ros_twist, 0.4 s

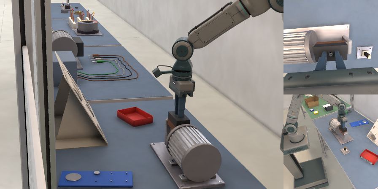R 554 -90 1011, 1 0 -100, 19 -98 0, 22. Base. Camera 809 1425 1570, -8 -95 -31, -100 7 3

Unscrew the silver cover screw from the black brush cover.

twist: {linear: {x: 0.000, y: 0.000, z: 0.010}, angular: {x: -0.01, y: 0.00, z: 0.08}}
gripper: {position: 0.000}
cmd_vel: {linear: {x: 0.000, y: 0.000}, angular: {z: 0.000}}
